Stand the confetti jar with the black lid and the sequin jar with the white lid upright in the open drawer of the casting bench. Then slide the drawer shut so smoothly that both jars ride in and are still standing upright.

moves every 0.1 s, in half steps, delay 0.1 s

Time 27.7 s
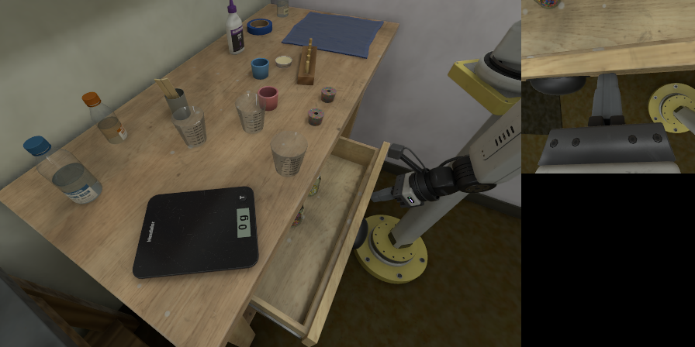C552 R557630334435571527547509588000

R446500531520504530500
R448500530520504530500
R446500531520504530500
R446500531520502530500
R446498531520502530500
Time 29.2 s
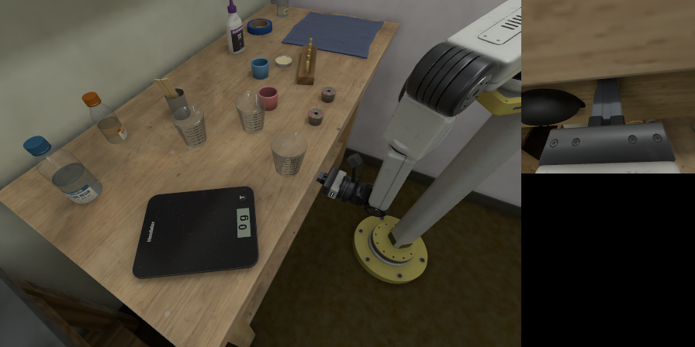C552 R519630356414493550550499586000

R482500508
R498500501500500500510
R500500500500500500505
hold
hold
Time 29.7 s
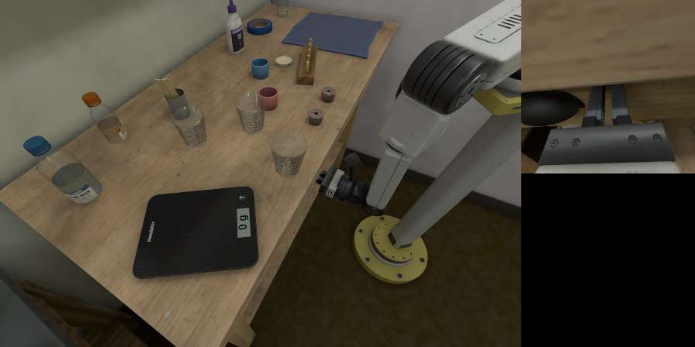C552 R519630357414493550550499586000

hold
R510502493500500500540
R525502487500500500540
R542500476500500500540
R554500469500500500540
R555500466500500500525
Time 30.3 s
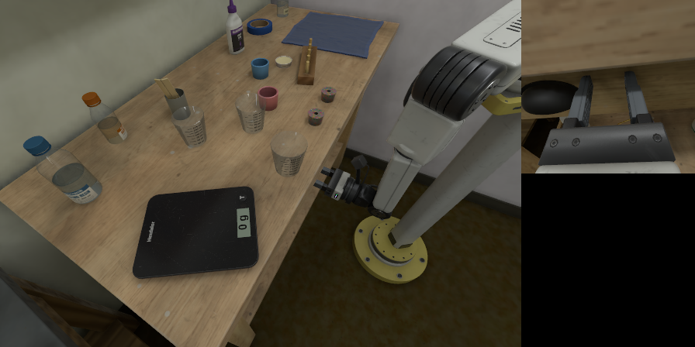C552 R525630353414493550550500586053

R552500470
R540500477
R525500487
R510500493
hold
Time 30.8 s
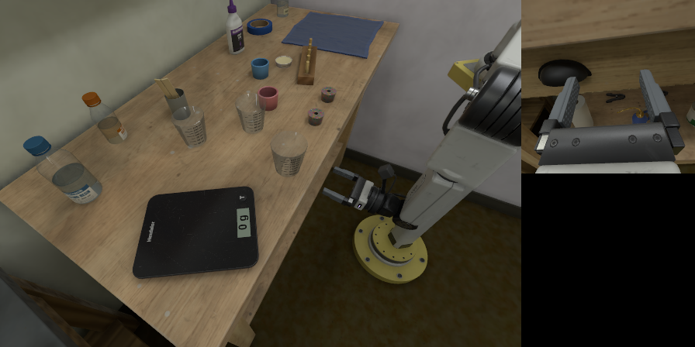C552 R535630347414493550550499586068

R500500500
hold
hold
hold
hold
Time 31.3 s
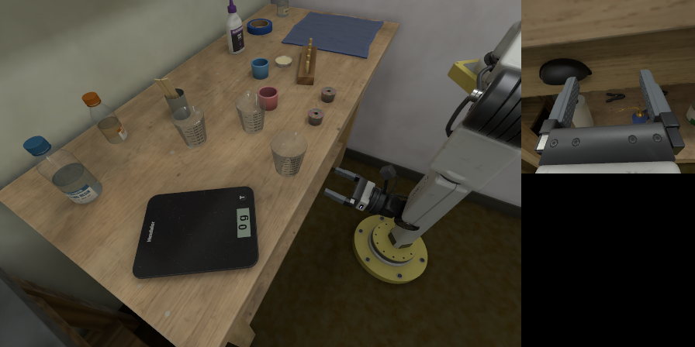C552 R536630347414493550550499586068

hold
hold
hold
hold
hold
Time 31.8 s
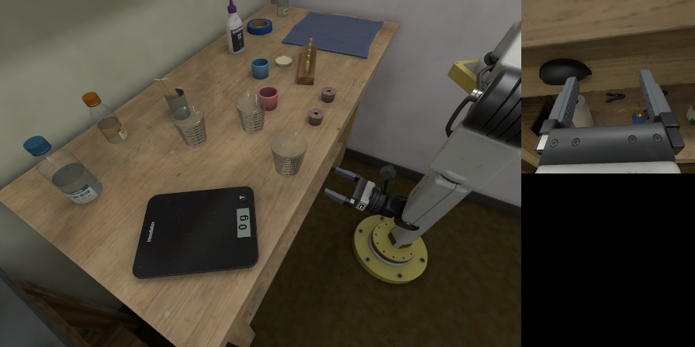C552 R536630347414493550550499586068

done
